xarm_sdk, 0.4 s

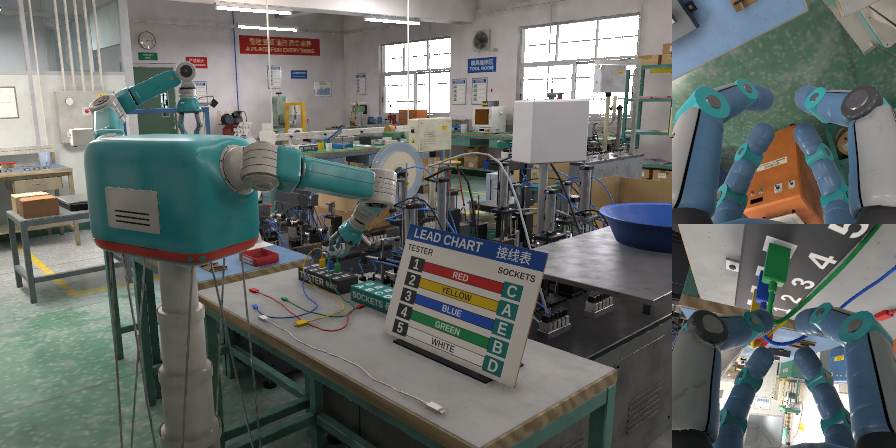R 542 -170 136, 13 63 -77, -73 58 36, 24, tips 0 -19 123, 19 0 123, 0 19 123, -19 0 123. L 427 356 511, 0 -1 -100, 1 -100 1, 24, tips 0 19 123, 19 0 123, 0 -19 123, -19 0 123. Base. Camera -1057 -1192 628, 82 53 -21, 54 -84 -2
right.set_servo_cartesian([542.0, -169.7, 136.0, 155.1, 32.3, -142.4])
right.set_gripper_position(164)
right.move_thumb(0.0, -18.6, 123.4)
right.move_index(18.7, 0.0, 122.9)
right.move_middle(0.0, 19.2, 123.4)
right.move_ring(-19.1, 0.0, 123.3)
left.set_servo_cartesian([426.8, 356.2, 510.7, 179.5, 0.1, 0.3])
left.set_gripper_position(162)
left.move_thumb(0.0, 18.7, 123.0)
left.move_index(18.6, 0.0, 122.9)
left.move_middle(0.0, -18.7, 123.1)
left.move_ring(-18.5, 0.0, 122.9)
base.move(0.0, 0.0, 0.0)

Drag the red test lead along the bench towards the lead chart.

right.set_servo_cartesian([496.4, -173.0, 177.1, 186.1, 37.9, -103.9])
right.set_gripper_position(163)
right.move_thumb(0.0, -18.7, 123.4)
right.move_index(18.5, 0.0, 123.1)
right.move_middle(0.0, 19.0, 123.3)
right.move_ring(-19.0, 0.0, 123.3)
left.set_servo_cartesian([426.4, 356.2, 510.6, 179.5, 0.0, 0.3])
left.move_thumb(0.0, 18.5, 123.3)
left.move_index(18.9, 0.0, 123.0)
left.move_middle(0.0, -19.0, 123.2)
left.move_ring(-18.9, 0.0, 123.0)
